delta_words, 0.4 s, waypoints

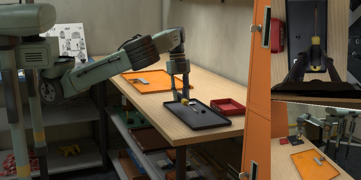R 176 415 1289, 7 97 -23, -96 0 -29, 32. Base. Camera 482, -1 29 96, 100 2 0

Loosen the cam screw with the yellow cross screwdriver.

R left 36 up 82 away 130 tipaway 20 cw 3 tipleft 3 close 31
